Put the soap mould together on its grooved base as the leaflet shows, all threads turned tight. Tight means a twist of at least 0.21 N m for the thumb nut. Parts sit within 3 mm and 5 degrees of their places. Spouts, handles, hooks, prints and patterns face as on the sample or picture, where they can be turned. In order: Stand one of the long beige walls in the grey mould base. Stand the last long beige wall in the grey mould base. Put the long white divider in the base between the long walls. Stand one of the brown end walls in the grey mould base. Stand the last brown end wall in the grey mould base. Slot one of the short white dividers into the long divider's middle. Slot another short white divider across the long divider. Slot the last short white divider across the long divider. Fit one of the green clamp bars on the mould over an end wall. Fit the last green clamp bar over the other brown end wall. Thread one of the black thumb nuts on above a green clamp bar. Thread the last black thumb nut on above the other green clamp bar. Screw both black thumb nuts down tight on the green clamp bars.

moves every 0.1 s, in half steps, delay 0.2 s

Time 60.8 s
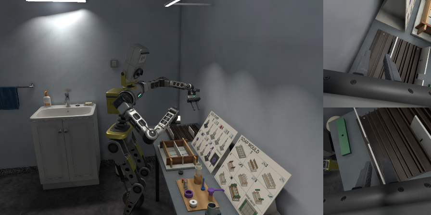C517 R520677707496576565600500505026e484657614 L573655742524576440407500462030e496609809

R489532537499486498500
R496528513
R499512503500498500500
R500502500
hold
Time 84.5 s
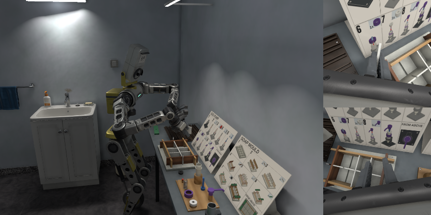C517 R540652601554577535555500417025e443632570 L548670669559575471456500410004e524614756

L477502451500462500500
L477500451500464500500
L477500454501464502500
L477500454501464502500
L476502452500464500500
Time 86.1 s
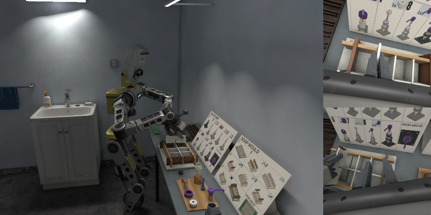C517 R540651601554576536555500417025e443632570 L537676645563577512519500402004e511623710

L504510500
L503510501
L500510500502500499500
L498516501502500495500
L496522500502500490500
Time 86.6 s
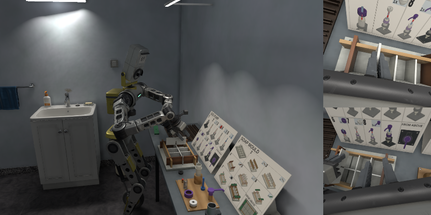C517 R540651601554576535555500417025e443632570 L537679645563577512519500402004e510625709

L496528500
L497534499
L500534500e489530501
L500530500e488536504
L500526500e490530503
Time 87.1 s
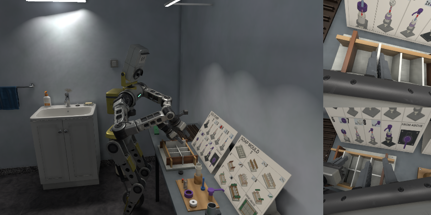C517 R540651601554576535555500417025e443632570 L536686645567573513519500402004e508628708

L500522500e492522502
Le496512500
L500504500
hold
hold
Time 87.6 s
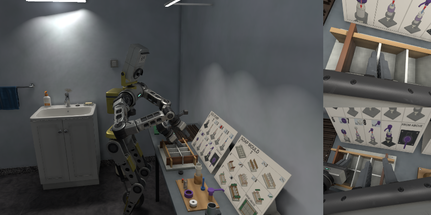C517 R540651601554576535555500417025e443631570 L536692645567573513519500402004e506635708

L500500500500500500500
hold
hold
hold
L500500500500500500521
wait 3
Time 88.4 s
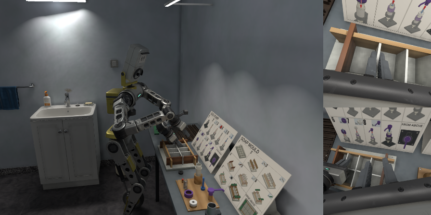C517 R540651601554576535555500417025e443631570 L536692645567573513519500402025e506635708

L500494500
L500476500
L500450500
L500424500
L501406502e522436504
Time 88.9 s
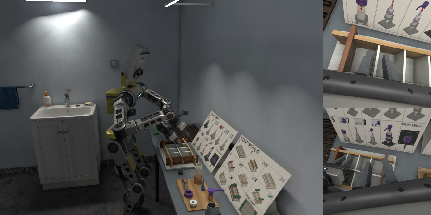C517 R540651601554576536555500417025e443631570 L536686645567573513519500402025e507633709

L502398504e521426503
L499402516500502500500e526426520
L497420542501508502500e537426546
L495442570501514502500e545434576
L494472590499518503500e543446595
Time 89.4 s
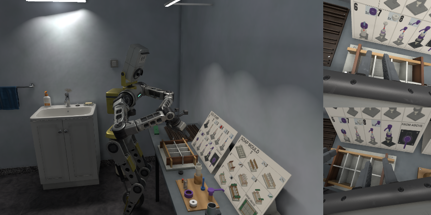C517 R540651601554576536555500417025e443632570 L536661649567574510516500401025e515614714

L492494600499520503500e536452603
L492504603502520504500e528470609
L492502600502520504500e520482615
L491504601500520504500e510492618
L491504601500520504500e501494625
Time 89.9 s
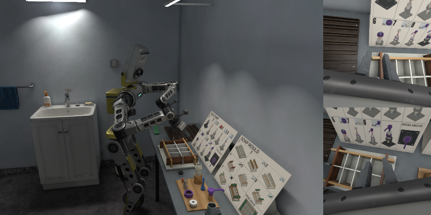C517 R540651601554576536555500417025e443631570 L534657675566575498497500400025e524603743

L492504598501518502500e491492623
L491504585501516502500
L493502562501512502500
L497500539501508502500
L500500518
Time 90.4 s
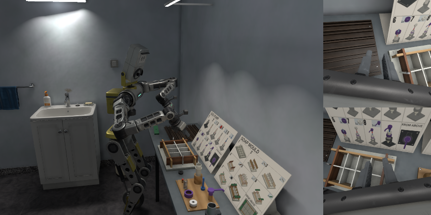C517 R540651601554576536555500417025e443631570 L532657699564576487481499402025e521602773

hold
hold
R500496500 L500498500
R500484500e500484500 L500486500e501484497
R500470500e500468500 L500470500e501468497
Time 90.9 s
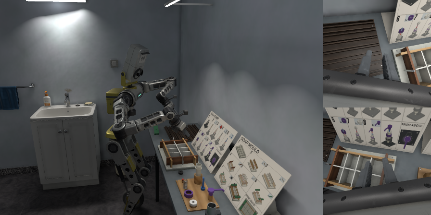C517 R540651601554576535555500417025e443631570 L531657701563577486479500402025e520601776

R500462500e500460500 L500462500e501460497
R500468500e500464500 L500468500e502466499
R500480500e500478500 L500480500e500480500
hold
hold
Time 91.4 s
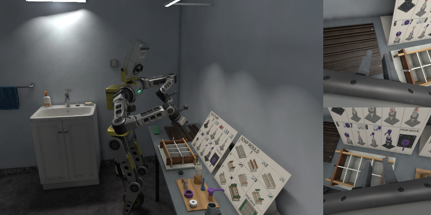C517 R540643601554576535555500417025e443623570 L531649701563576486479500402025e520593776

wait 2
R500500500
B500500501
B499500505
B499500510
L500500500 B498500516
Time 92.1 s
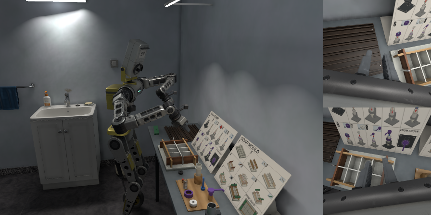C517 R540643601554576536555500417025e443623570 L531649702563577487479500402025e520593776

B497500522
R501500502 B496500527
B496500532
B496500537
L501500502 B495500543
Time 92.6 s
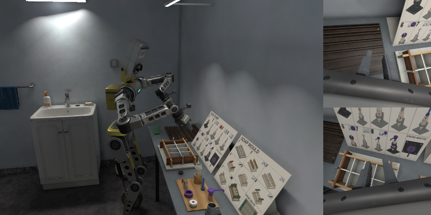C517 R546643611551576540562500421025e453623572 L529649710564576492487500401025e510593784

B494500547
B493499551
B493499556
R501500502 B493500560
B492500564
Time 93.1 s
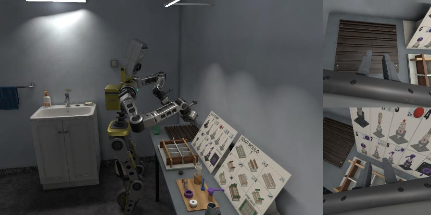C517 R556643633543577548575500434025e473623579 L523649728564577503505500400025e489593798

B491499567
L498500501 B491499571
B491499573
B491500576
B490500579
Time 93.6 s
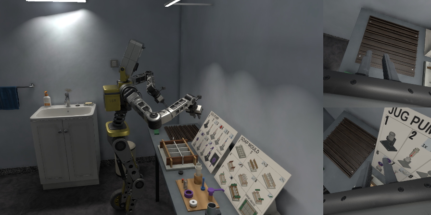C517 R564643668529576557589500455025e498623595 L507649751562576519530500405025e456593811

B490499581
B490499582
B489499583
B489499584
B489499585
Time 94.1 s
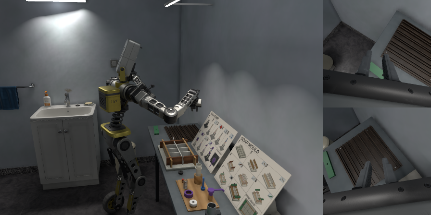C517 R562643706512577563598500481025e516623615 L485649770554576535555500416025e424593814

B490499585
B490499585
B489499584
B489500584
B490500583
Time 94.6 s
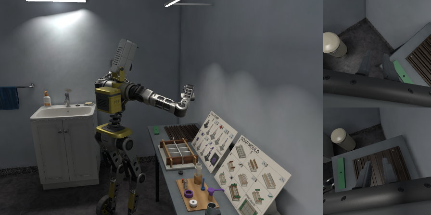C517 R547643748492577564599500513025e533623647 L453649784540577551579500438025e381593806

B490499581
B490499578
B490499576
B491499574
L500500500 B491499571
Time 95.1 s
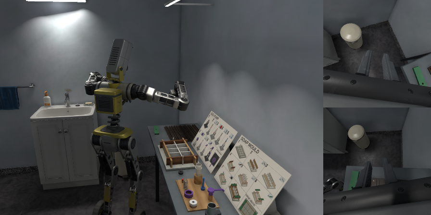C517 R517643785471577557589500546025e537623688 L417649787520576561595500469025e338593781

B492500568
B492500564
B492500561
B493499557
B494499552
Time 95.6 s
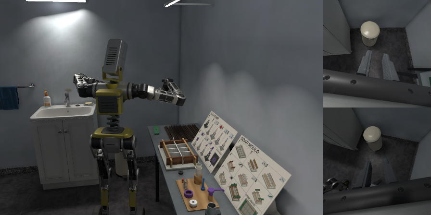C517 R486643805457577548574500567025e532623716 L389649781504577564600500494025e315593755

B494500547
R502500499 B494500543
L500500500 B495500538
L503500501 B496500533
B497500528
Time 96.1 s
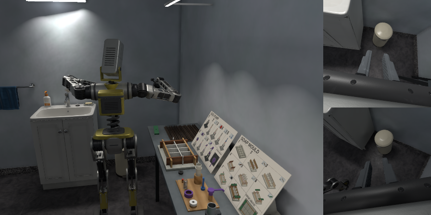C517 R462643814449577539560500580025e524623734 L371649772492576564599500513025e304593734

B497500523
B498500517
R503500501 B499500511
R503500501 B499500506
B498500501
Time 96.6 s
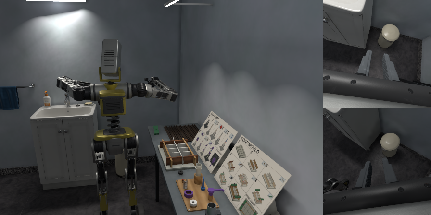C517 R451643816445577534553500585025e520623741 L364649767486576563598500522025e301593726

B492500497
B483500493
B474500490
L503498496 B466500487
B458501485
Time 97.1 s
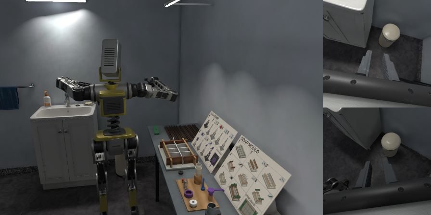C517 R452643813445577534553500585025e521623737 L364650764486577563598500522025e302593722

B451501482
B445501479
R501498497500502500500 B441501477
R502500499 B437501476
B434502475
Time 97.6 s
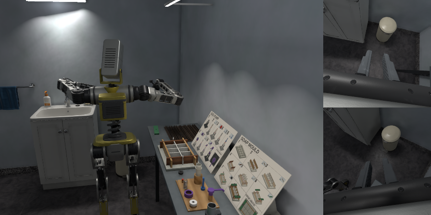C517 R469643783448576538559500581025e533623698 L378649740491577564599500515025e314593701

B431502474
B431502473
B431501474
R500500500 L501500502 B433501475
B436502475
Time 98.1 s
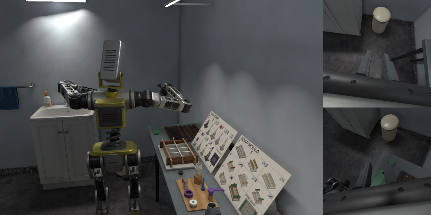C517 R488643740452576543567500574025e543623649 L393649707497576564600500505025e325593674

B440502476
B444501479
B450501481
L498500501 B457501484
B465500486
